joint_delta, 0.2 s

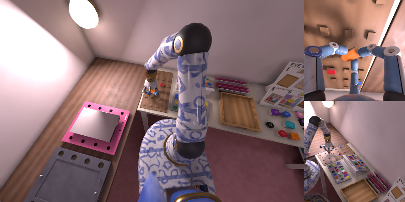R joints 0 35 19 114 -20 34 -16, 466 108 30, 1 -1 -100, 66 75 0, 24, tips 0 -24 132, 15 9 131, -17 10 131. Torso joints 474. Base. Camera 6 145 720, 49 -4 -87, -9 -100 0

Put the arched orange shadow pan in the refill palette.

R560478522545481483404485t500505497i497498498m504495496 B500500500
